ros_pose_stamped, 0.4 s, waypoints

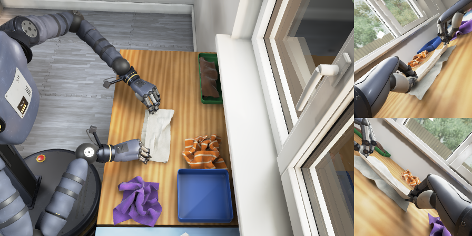R 511 -67 797, 52 15 -84, 81 23 54, 0, tips 13 47 123, 21 51 126, 2 49 126, -13 47 122, -28 49 110. L 531 141 795, 43 -43 -80, -57 56 -61, 0, tips 12 -48 121, 22 -52 125, 5 -55 126, -12 -44 120, -28 -49 110. Base. Camera 577 -668 1846, 4 59 -80, 100 0 5
right_pose: {position: {x: 0.5113, y: -0.0665, z: 0.7969}, orientation: {x: 0.580, y: 0.764, z: 0.227, w: 0.170}}
right_gripper: {position: 0.0000}
right_thumb: {thumb_x: 0.0130, thumb_y: 0.0469, thumb_z: 0.1231}
right_index: {index_x: 0.0213, index_y: 0.0513, index_z: 0.1259}
right_middle: {middle_x: 0.0020, middle_y: 0.0489, middle_z: 0.1263}
right_ring: {ring_x: -0.0129, ring_y: 0.0471, ring_z: 0.1217}
right_little: {little_x: -0.0281, little_y: 0.0488, little_z: 0.1095}
left_pose: {position: {x: 0.5307, y: 0.1406, z: 0.7950}, orientation: {x: -0.367, y: 0.874, z: -0.295, w: 0.123}}
left_gripper: {position: 0.0000}
left_thumb: {thumb_x: 0.0119, thumb_y: -0.0475, thumb_z: 0.1208}
left_index: {index_x: 0.0218, index_y: -0.0516, index_z: 0.1251}
left_middle: {middle_x: 0.0048, middle_y: -0.0553, middle_z: 0.1256}
left_ring: {ring_x: -0.0120, ring_y: -0.0444, ring_z: 0.1204}
left_little: {little_x: -0.0277, little_y: -0.0492, little_z: 0.1096}
base: {forward: 0.0000, left: 0.0000, turn_left: 0.000}

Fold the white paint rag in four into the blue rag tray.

right_pose: {position: {x: 0.5048, y: -0.0674, z: 0.7890}, orientation: {x: 0.579, y: 0.763, z: 0.228, w: 0.173}}
right_thumb: {thumb_x: 0.0209, thumb_y: 0.0812, thumb_z: 0.1017}
right_index: {index_x: 0.0187, index_y: 0.0274, index_z: 0.1140}
right_middle: {middle_x: 0.0056, middle_y: 0.0366, middle_z: 0.1185}
right_ring: {ring_x: -0.0129, ring_y: 0.0470, ring_z: 0.1217}
right_little: {little_x: -0.0279, little_y: 0.0496, little_z: 0.1095}
left_pose: {position: {x: 0.5252, y: 0.1416, z: 0.7880}, orientation: {x: -0.367, y: 0.876, z: -0.288, w: 0.121}}
left_thumb: {thumb_x: 0.0195, thumb_y: -0.0751, thumb_z: 0.1043}
left_index: {index_x: 0.0192, index_y: -0.0322, index_z: 0.1153}
left_middle: {middle_x: 0.0051, middle_y: -0.0436, middle_z: 0.1201}
left_ring: {ring_x: -0.0120, ring_y: -0.0445, ring_z: 0.1205}
left_little: {little_x: -0.0277, little_y: -0.0497, little_z: 0.1097}
